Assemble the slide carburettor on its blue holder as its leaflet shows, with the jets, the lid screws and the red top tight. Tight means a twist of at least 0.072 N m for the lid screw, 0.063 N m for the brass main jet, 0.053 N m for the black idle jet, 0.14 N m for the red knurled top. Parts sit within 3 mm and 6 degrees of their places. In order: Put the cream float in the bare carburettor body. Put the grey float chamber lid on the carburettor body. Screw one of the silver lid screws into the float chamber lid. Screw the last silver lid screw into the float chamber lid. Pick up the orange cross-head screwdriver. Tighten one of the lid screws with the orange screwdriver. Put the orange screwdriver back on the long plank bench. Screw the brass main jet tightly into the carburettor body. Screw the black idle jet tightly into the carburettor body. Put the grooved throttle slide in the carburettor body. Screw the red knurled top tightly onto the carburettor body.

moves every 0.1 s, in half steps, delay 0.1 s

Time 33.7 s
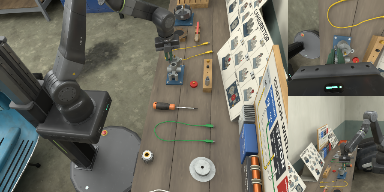C552 R492713457500600500600500499008e432586437

R494502498500598500500
R494502500500614500500
R494502500500616500500
R495502503500618500500
R495502503500618500500
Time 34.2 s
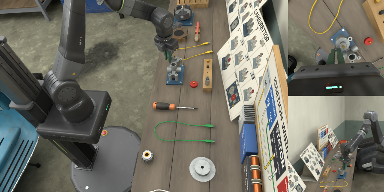C552 R491713458500600500561500421008e431586437

R497502503500618500500
R499502504500618500500
R499502504500618500500
R501500504502618501500
R501500503502618501500
